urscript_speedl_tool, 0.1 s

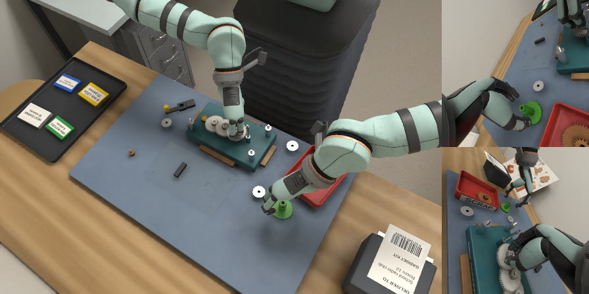R -27 661 429, -2 100 -3, 2 -3 -100, 9, tips 12 28 104, 18 49 105, 3 49 105. L 65 669 250, 0 100 0, 93 0 38, 44, tips 13 -11 104, 18 -67 105, 3 -68 105. Base. Camera 1558, -8 86 50, 100 10 0

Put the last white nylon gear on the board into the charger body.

speedl(in_tool([0.000, 0.000, 0.000, 0.00, 0.00, 0.00]), a=5) # right
rq_move(222) # right
set_thumb([0.000, 0.000, 0.000]) # right
set_index([-0.001, 0.014, 0.002]) # right
set_middle([0.000, 0.016, 0.002]) # right
speedl(in_tool([0.004, 0.001, 0.058, 0.00, 0.00, 0.00]), a=5) # left
rq_move(186) # left
set_thumb([0.000, -0.019, -0.001]) # left
set_index([0.002, 0.032, -0.001]) # left
set_middle([0.000, 0.030, -0.001]) # left
set_base([0.000, 0.000, 0.00])
